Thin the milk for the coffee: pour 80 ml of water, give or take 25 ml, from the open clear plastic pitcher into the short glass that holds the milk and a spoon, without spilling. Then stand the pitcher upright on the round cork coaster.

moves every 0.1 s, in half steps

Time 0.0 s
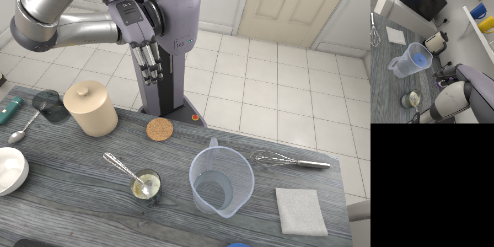C557 R484572333500600500552500414081t513490603i518589604m503590605r489590602e415576362

R502498501
Rt506503501i500503499m500501500
Rt531522501i501508497m500508499r500503499
Rt549548489i503521488m500521494r499511496
Rt543570472i504527481m500528489r497524487
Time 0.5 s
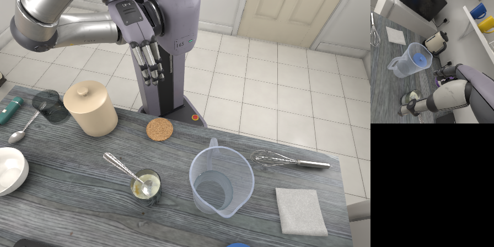C557 R484571333500600500552500414077t542508604i519597601m503599604r489594601e415576362

Rt510576460i504523481m500526486r496526483
Rt489555468i502514486m500519486
Ri501504496m501508493r499507493
Rt490509496i500499501m501502498
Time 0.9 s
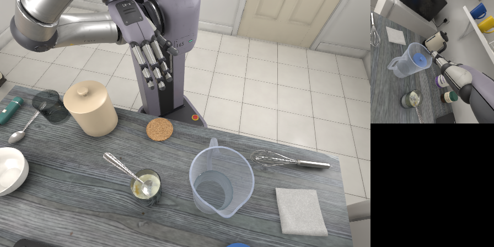C557 R484571333500600500552500414027t554583564i522619584m503626588r486619585e415576362

Rt496502500i499483510m500490507r500496503
Rt501498502i498464511m500470512r501481511
Rt501498502i498456502m500454507r502462510
Ri498467494m500459499r503458503
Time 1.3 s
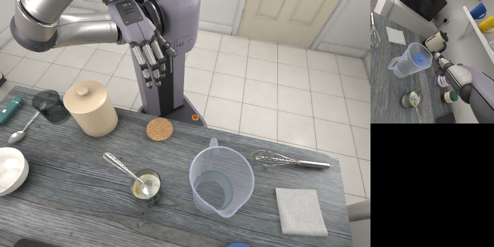C557 R484571333500600500552500414000t551583565i520584595m504597600r487599595e415576362

Rt502498500m500474493r502468495
Rt503498500
Rt502498501i500498499r500493496
hold
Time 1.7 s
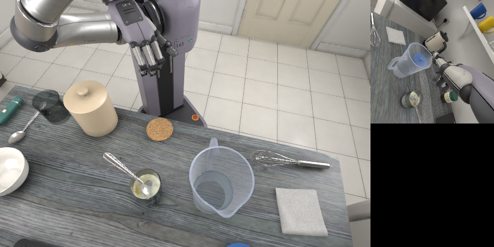C557 R484571333500600500552500414000t554581566i519568588m504571593r489567590e415576362

R504502501501498504500
R506506500502492511500
R511512499504486520500
R515514499507480528500
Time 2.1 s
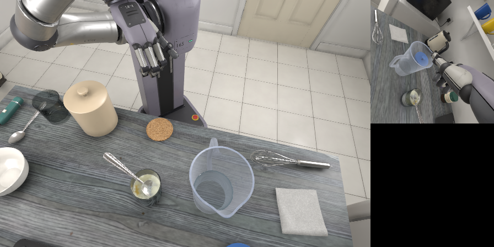C557 R484572333495600501555504416000t554581567i519567588m504571593r489566589e416575361

R518518498508478532500
R518520498508476537500
R518520498508474537500
R520520498510472537500
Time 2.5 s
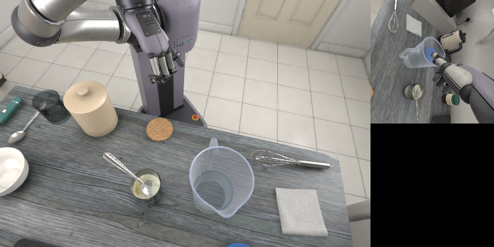C557 R486576332475597504563520425000t554581567i519567588m504571593r489566589e421570359

R520520498510472537500
R520522498510472539500
R520522498510472537500
R520522498510472537500
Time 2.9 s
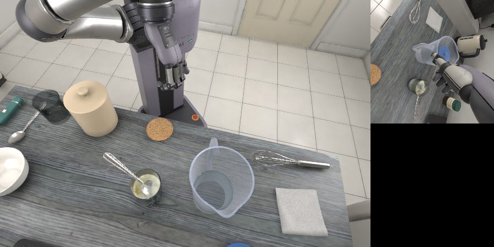C557 R488579332453588504568539438000t554581567i519567588m504571593r489566589e428564357

R520522498510472537500e541470491
R520522498510472537500e544466496
R520524498510472537500e544462502
R519524500512472538500e546464503
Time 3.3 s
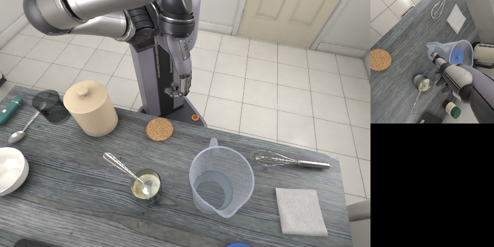C557 R491583331434575500567558453000t554581567i519567588m504571593r489566589e435559355

R517524500513472536500e547462506
R517522500513472536500e551464505
R520524498513474536500e554462510
R520524498510474537500e559462514
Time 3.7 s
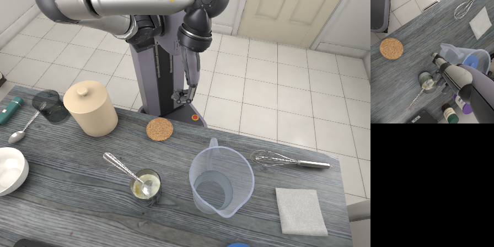C557 R493587330420560493559575468000t554581567i519567588m504571593r489566589e444553356

R519526500512474538500e559466514
R517524500512474538500e561468515
R517526500513474536500e562474511
R517526500513474536500e565474514
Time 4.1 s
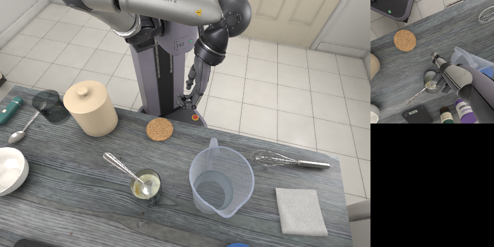C557 R495590330411544485546587481000t554581567i519567588m504571593r489566589e454547359

R517526500513474536500e569474520
R517526500514474539500e571478520
R515526499514474539500e571484520
R515526499514474539500e570490518
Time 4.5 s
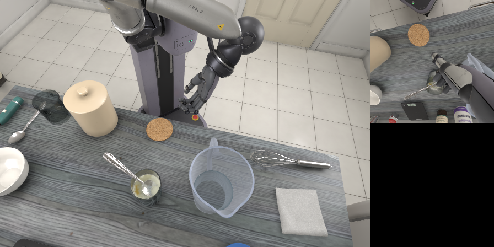C557 R498595329407523472525597495000t554581567i519567588m504571593r489566589e466543362

R515526499515474537500e570492518
R515526501515476537500e572496519
R515526501515476537500e571498520
R515526501514476539500e571504522
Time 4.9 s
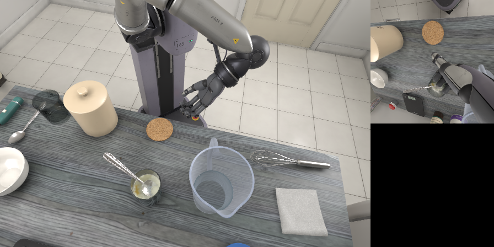C557 R501599328409505459503600506000t554581567i519567588m504571593r489566589e479542365

R513526500514476539500e572506525
R513526500514476539500e570510524
R513524500517476538500e564514518
R515524501517478538500e564516522
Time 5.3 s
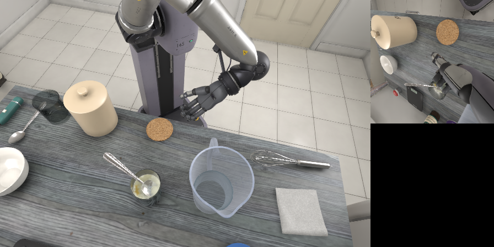C557 R503603327416489447479597513000t554581567i519567588m504571593r489566589e490544369

R513524500517478538500e561520519
R513524500516478539500
R515524501516478539500
R515524501518478540500
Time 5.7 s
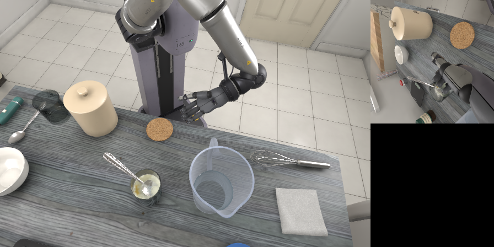C557 R505606327426478436458589518000t554581567i519567588m504571593r489566589e500548371

R515524501518480540500
R514524503518480540500
R514526503516480539500
R515526501516480539500
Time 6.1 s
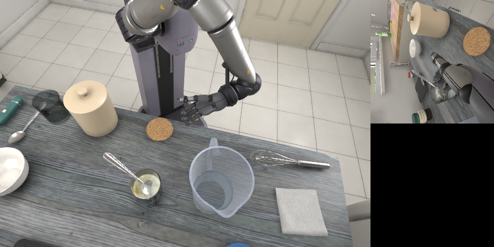C557 R509611326443469424434572520000t554581567i519567588m504571593r489566589e507553371

R516526501516482539500
R516524501518482540500e525536490
R516526501517482542500e522538486
R516528501517480542500
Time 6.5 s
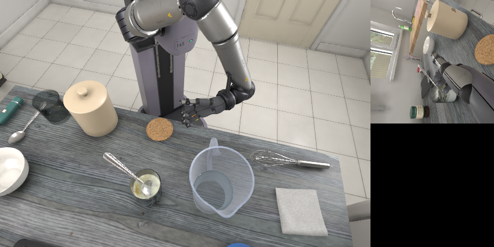C557 R512615326460465415417552518000t554581567i519567588m504571593r489566589e512559370

R519528500515480541500
R521528501515482541500
R523530502515482541500e522540493
R523534500515480541500e515544482
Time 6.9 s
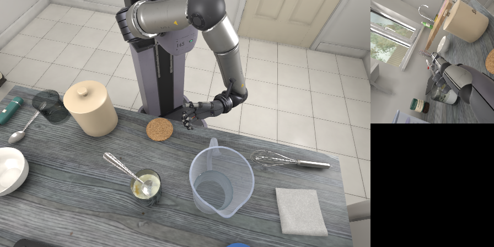C557 R516620326478466409405529512000t554581567i519567588m504571593r489566589e516566370

R522534497514480539500e514544484
R523536495513480536500
R522532497509482530500
R520526496507486523500e512532496
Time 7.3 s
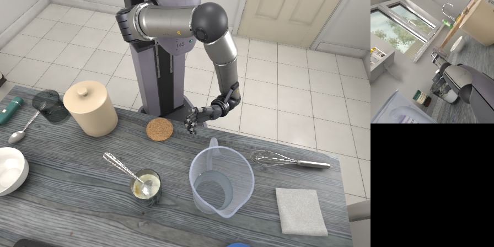C557 R520626325494470405400509504000t554581567i519567588m504571593r489566589e519572368

R513516498506490515500e503522491
hold
R500502500501498503500
hold
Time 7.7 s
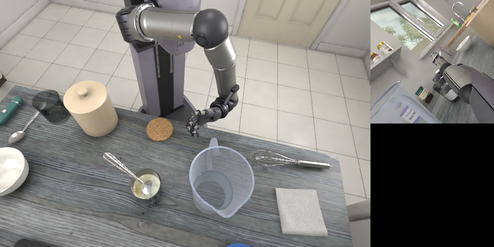C557 R522629324502473404400500498000t554581567i519567588m504571593r489566589e519575367

hold
hold
hold
hold
